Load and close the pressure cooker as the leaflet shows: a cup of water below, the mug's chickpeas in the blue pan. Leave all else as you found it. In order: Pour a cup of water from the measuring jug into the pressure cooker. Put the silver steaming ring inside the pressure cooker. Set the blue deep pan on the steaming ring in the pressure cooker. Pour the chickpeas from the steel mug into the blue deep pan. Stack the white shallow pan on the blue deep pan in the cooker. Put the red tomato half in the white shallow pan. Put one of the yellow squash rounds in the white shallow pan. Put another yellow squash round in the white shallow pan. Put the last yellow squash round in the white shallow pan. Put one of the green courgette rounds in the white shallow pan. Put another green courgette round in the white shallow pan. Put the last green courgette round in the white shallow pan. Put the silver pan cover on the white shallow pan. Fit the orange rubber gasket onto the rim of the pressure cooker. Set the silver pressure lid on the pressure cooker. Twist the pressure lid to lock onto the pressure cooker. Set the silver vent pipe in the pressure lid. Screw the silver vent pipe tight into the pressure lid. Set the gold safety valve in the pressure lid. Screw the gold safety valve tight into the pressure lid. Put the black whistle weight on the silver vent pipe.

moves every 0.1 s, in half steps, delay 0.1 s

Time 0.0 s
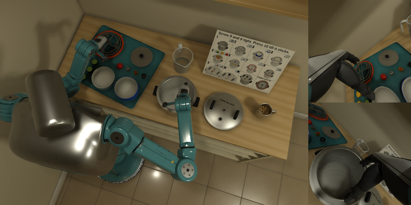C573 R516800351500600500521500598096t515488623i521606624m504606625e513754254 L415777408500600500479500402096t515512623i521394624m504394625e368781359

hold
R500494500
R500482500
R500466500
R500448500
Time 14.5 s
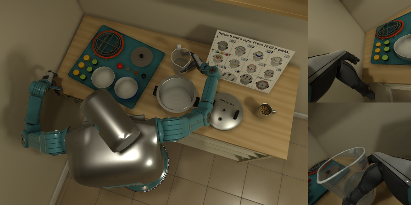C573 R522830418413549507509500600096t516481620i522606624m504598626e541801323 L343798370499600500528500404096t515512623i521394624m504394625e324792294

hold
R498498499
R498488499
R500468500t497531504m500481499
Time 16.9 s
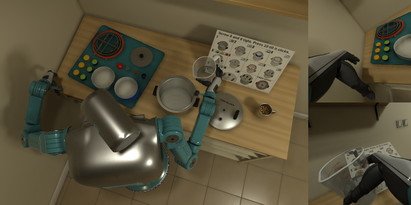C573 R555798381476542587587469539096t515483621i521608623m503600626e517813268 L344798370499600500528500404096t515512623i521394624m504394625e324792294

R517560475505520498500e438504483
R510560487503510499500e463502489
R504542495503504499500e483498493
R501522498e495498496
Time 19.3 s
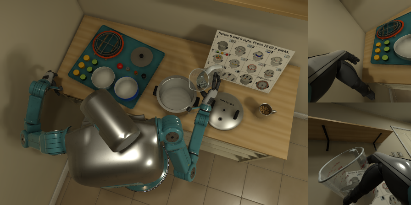C573 R551795373487511599563424516096t515483621i520608623m504600626e519805255 L343798370499600500528500404096t515512623i521394624m504394625e324792294

R485478489513500479500t501538504i500468506m501481498
R490482494511500485500
R493486497508500490500
R494486498506500492500t501541504i499465504m501477498
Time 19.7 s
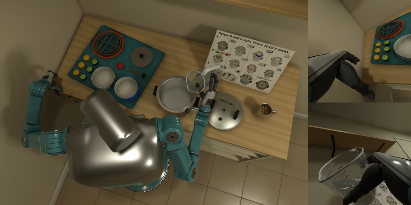C573 R548790371488504599552415509096t516483621i521608623m504600626e520805255 L343798370499600500528500404096t515512623i521394624m504394625e324792294

R495488496506500492500
R495488496506500492500
R495488496506500492500t500542504i500466502m501474498
R494486498506500490500
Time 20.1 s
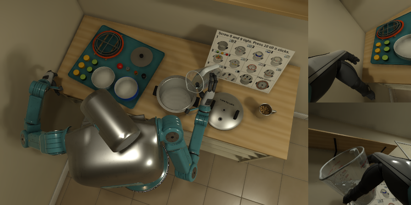C573 R547788370488501599547412506096t517485622i520604624m503602625e520805255 L344798370499600500528500404096t515512623i521394624m504394625e324792294

R494486498506500490500
R495488496506500492500
R495488496506500492500
R493486495506500492500
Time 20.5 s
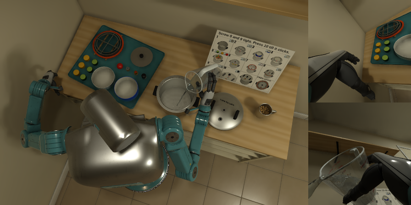C573 R546785370488497599541409502096t517485622i521604624m504602625e521805255 L344798370499600500528500404096t515512623i521394624m504394625e324792294

R493486497505500493500
R496492498504498495500
R498496499
hold
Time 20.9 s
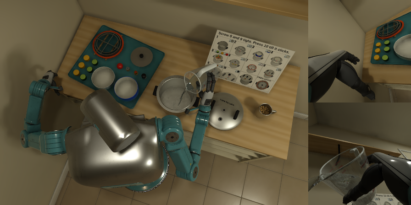C573 R545783369487495599537407500096t517485622i521604624m504602625e522804256 L343798370499600500528500404096t515512623i521394624m504394625e324792294

hold
hold
hold
hold
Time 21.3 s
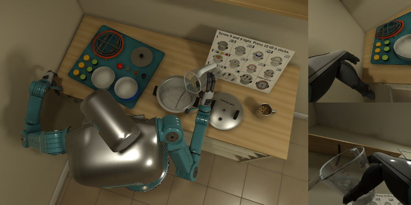C573 R545783369487495599537407500096t517485622i521604624m504602625e522804256 L343798370499600500528500404096t515512623i521394624m504394625e324792294

hold
hold
R499494497503502497500
R495488496505502493500
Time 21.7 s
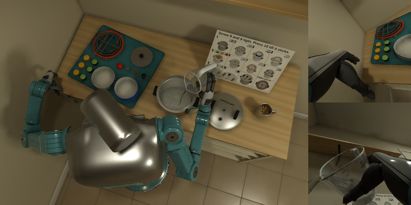C573 R545783369487495599537407500096t517485622i521604624m504602625e522804256 L344798370499600500528500404096t515512623i521394624m504394625e324792294

R493486495506500492500
R493486495506498492500
R494486498506500492500
R494486498506500492500
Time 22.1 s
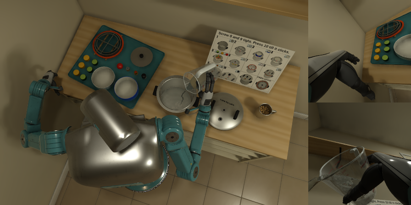C573 R544781368487491599531405496096t517485622i521604624m504602625e522804256 L344798370499600500528500404096t515512623i521394624m504394625e324792294

R493488495506500492500
R493488495506500492500
R493488495506500492500
R493486497506500490500
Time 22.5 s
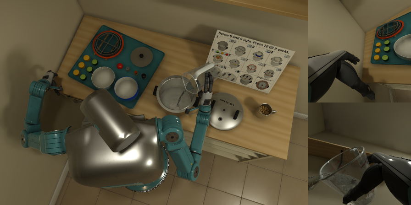C573 R542778367487488598525404492096t517485622i521604624m504602625e523804256 L344798370499600500528500404096t515512623i521394624m504394625e324792294

R494488498506500492500
R495488496506500492500
R493488495506500492500
R493488495506500492500
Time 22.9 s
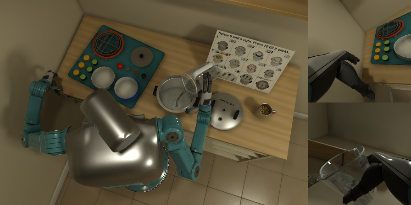C573 R541775366486485598519403488096t517485622i521604624m504602625e524804257 L344798370499600500528500404096t515512623i521394624m504394625e324792294

R494490498505500493500
R496492498504500495500
hold
hold
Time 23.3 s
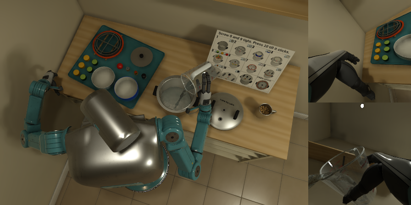C573 R540774366485483597514402485096t517485622i521604624m504602625e524804257 L343798370499600500528500404096t515512623i521394624m504394625e324792294

hold
hold
hold
hold
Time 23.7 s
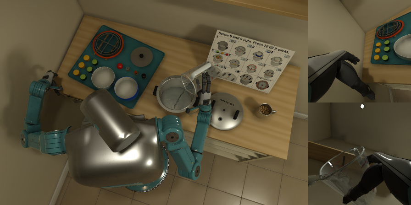C573 R540774366485483597514402485096t517485622i521604624m504602625e524804257 L343798370499600500528500404096t515512623i521394624m504394625e324792294

hold
hold
hold
hold
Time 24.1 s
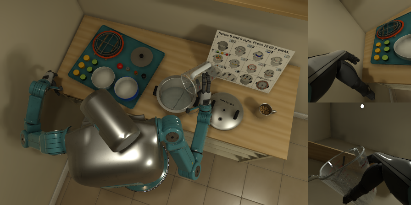C573 R540774366485483597514402485096t517485622i521604624m504602625e524804257 L343798370499600500528500404096t515512623i521394624m504394625e324792294

hold
hold
hold
hold
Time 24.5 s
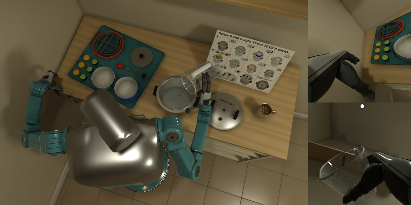C573 R540774366485483597514402485096t517485622i521604624m504602625e524804257 L343798370499600500528500404096t515512623i521394624m504394625e324792294

hold
hold
hold
hold
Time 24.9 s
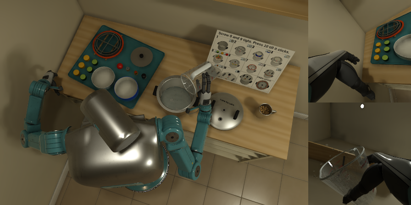C573 R540774366485483597514402485096t517485622i521604624m504602625e524804257 L343798370499600500528500404096t515512623i521394624m504394625e324792294

hold
hold
hold
hold
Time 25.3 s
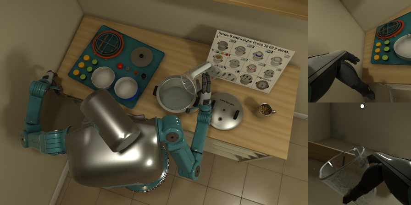C573 R540774366485483597514402485096t517485622i521604624m504602625e524804257 L343798370499600500528500404096t515512623i521394624m504394625e324792294

hold
hold
hold
hold
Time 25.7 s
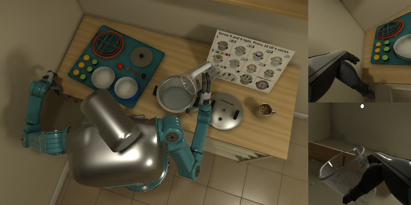C573 R540774366485483597514402485096t517485622i521604624m504602625e524804257 L343798370499600500528500404096t515512623i521394624m504394625e324792294

hold
hold
hold
hold
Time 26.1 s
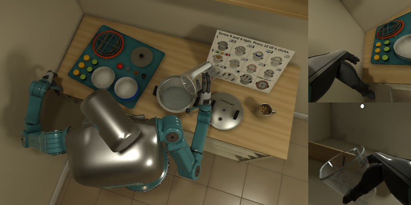C573 R540774366485483597514402485096t517485622i521604624m504602625e524804257 L343798370499600500528500404096t515512623i521394624m504394625e324792294

hold
hold
hold
hold
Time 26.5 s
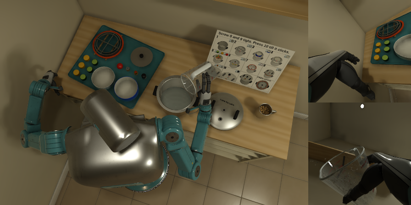C573 R540774366485483597514402485096t517485622i521604624m504602625e524804257 L343798370499600500528500404096t515512623i521394624m504394625e324792294

hold
hold
hold
hold
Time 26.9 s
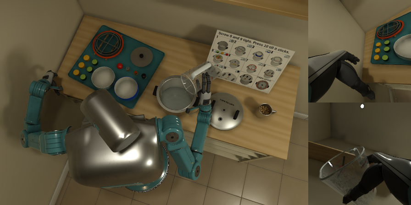C573 R540774366485483597514402485096t517485622i521604624m504602625e524804257 L343798370499600500528500404096t515512623i521394624m504394625e324792294

hold
hold
hold
hold
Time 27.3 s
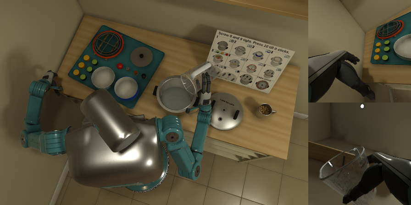C573 R540774366485483597514402485096t517485622i521604624m504602625e524804257 L343798370499600500528500404096t515512623i521394624m504394625e324792294

hold
hold
hold
hold
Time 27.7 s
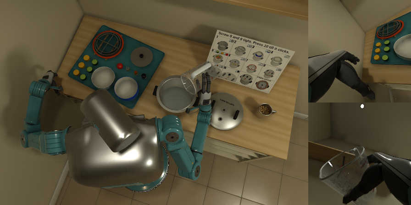C573 R540774366485483597514402485096t517485622i521604624m504602625e524804257 L343798370499600500528500404096t515512623i521394624m504394625e324792294

hold
hold
hold
hold
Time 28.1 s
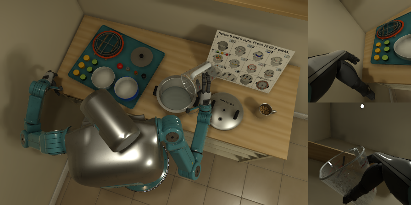C573 R540774366485483597514402485096t517485622i521604624m504602625e524804257 L343798370499600500528500404096t515512623i521394624m504394625e324792294

hold
R502502501497500501500
R504508502495500507500
R508514506490500513500
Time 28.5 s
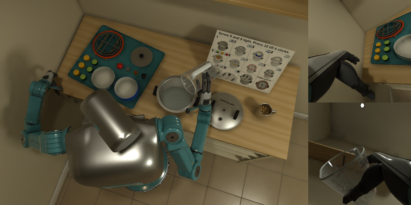C573 R540774366486484598516402487096t517485622i521604624m504602625e524804257 L344798370499600500528500404096t515512623i521394624m504394625e324792294

R514522508486500518500
R517528511479502524500
R519534512478502528500
R521534513477502529500
